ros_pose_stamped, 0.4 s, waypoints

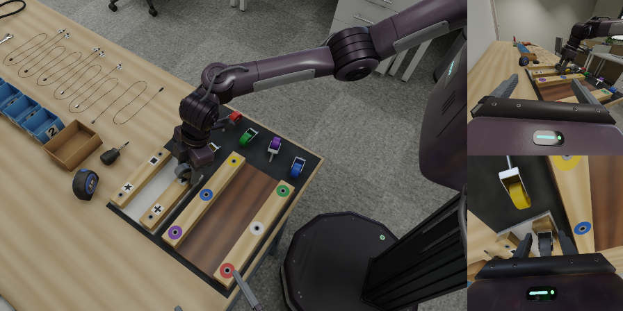R 573 127 54, 14 22 -97, -85 52 0, 54. L 378 385 144, 81 -58 -7, -57 -82 4, 110. Camera 289 469 817, 22 -48 -85, -91 -41 0
right_pose: {position: {x: 0.5728, y: 0.1271, z: 0.0537}, orientation: {x: -0.485, y: 0.864, z: 0.063, w: 0.116}}
right_gripper: {position: 0.0535}
left_pose: {position: {x: 0.3784, y: 0.3855, z: 0.1445}, orientation: {x: 0.702, y: -0.207, z: 0.645, w: 0.220}}
left_gripper: {position: 0.1100}

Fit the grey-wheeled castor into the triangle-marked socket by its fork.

right_pose: {position: {x: 0.5640, y: 0.1165, z: 0.1166}, orientation: {x: -0.485, y: 0.864, z: 0.063, w: 0.116}}
left_pose: {position: {x: 0.3783, y: 0.3855, z: 0.1445}, orientation: {x: 0.701, y: -0.208, z: 0.646, w: 0.219}}
